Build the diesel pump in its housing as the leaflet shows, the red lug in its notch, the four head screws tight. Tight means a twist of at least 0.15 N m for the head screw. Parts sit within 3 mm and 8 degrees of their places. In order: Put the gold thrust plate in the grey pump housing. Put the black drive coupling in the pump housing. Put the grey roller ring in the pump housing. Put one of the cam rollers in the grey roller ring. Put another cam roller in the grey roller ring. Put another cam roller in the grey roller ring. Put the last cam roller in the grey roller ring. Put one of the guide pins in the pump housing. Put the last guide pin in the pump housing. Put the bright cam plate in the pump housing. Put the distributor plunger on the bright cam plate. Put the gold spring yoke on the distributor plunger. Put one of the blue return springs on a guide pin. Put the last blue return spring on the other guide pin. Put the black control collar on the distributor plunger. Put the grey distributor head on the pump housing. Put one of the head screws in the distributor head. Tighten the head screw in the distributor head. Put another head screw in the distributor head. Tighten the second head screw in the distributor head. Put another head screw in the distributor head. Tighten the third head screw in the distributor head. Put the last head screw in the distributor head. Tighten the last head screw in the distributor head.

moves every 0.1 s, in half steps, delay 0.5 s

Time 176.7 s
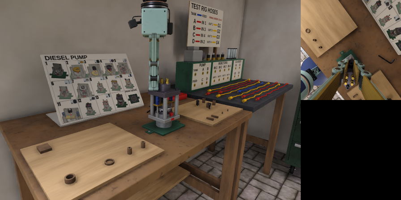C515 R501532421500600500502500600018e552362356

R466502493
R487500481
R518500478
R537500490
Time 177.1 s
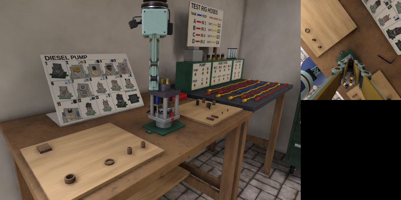C515 R501532421500600500502500600019e552363357

R535502506
R516500519
R484502523
R463500508
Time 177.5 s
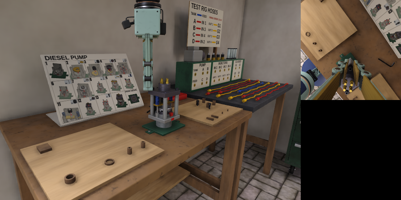C515 R496532420501600499502501600019e549364357

R466500493
R485500479
R518500478
R535502489500498503500
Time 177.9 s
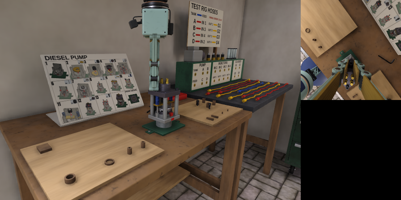C515 R501532421500600500502500600019e552363357

R530504497497486500500
R508506506498470499500
R498506506498454496500
R499506504498448499490
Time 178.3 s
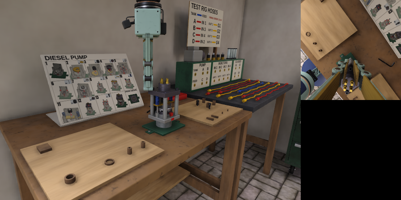C515 R496532420501600499502501600019e549364357

R499506502500464500500
hold
hold
hold
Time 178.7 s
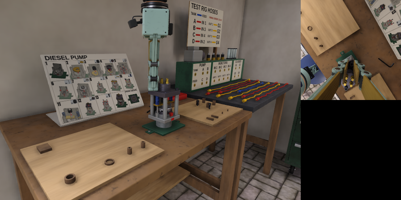C515 R500532420499600500491500600018e552362356

R500504500499500502496
hold
hold
R498504499500518500500
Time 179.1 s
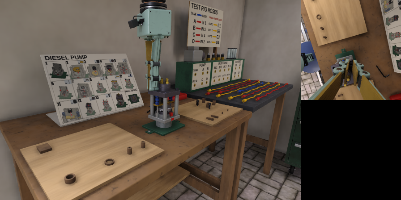C515 R500532421500600500466500594012e551363357

R498504499500534500500
R498504499500540500500
R498504499500540500500
R500504500500540500500
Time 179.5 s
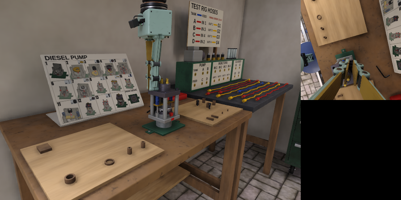C515 R500532421500600500466500594012e552363357

R500504500499542502500
R500504500499542502500
R498504499500540500500
R498504499500540500500
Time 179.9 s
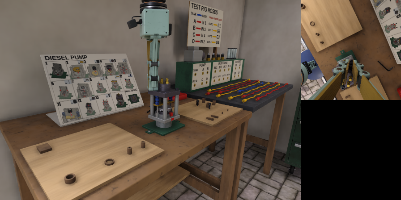C515 R500532421500600500484500599012e551363357

R500504500500538500500
R500504500499524502500
R500504500500510500500
hold
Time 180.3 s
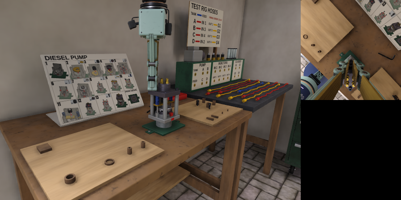C515 R500532421500600500517500599012e552363357

hold
R500500500
hold
hold
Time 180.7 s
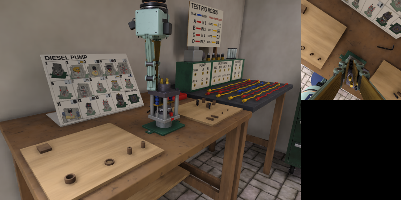C515 R500532421500600500537500593012e551363357

hold
R500500500500500500514
R500500500500500500506
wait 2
R500502500500498500500
R500502500500484500500
R503502500500464500500
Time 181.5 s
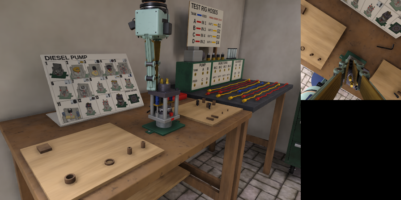C515 R500532421500600500538500593013e551363357

R504500501500454500500
R506498499500452500500
R503498500500468500500
R500498500500488500500
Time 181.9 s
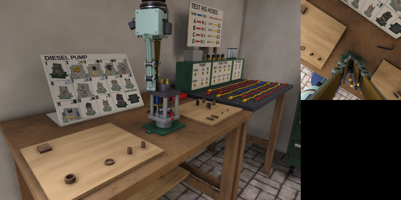C515 R500532421500600500536500593018e551363357

hold
R500500500
hold
R503502507
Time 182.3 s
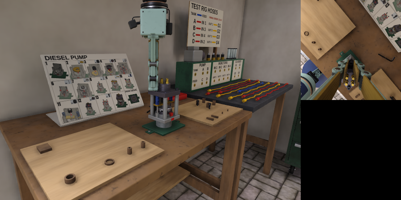C515 R501532421500600500505500600018e552363356

R502502514
R485502514
R466502510
R464502496
R480500480
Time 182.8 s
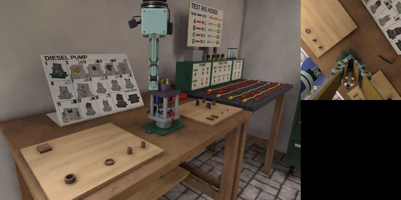C515 R501532421500600500503500600018e552362356

R512500477503500502500
R535500489
R538500502
R522500518
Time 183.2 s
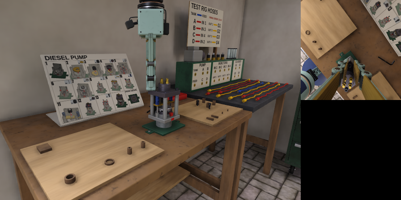C515 R497532422501600498502502600019e550364358

R488502523
R465502511
R464502496
R480500480
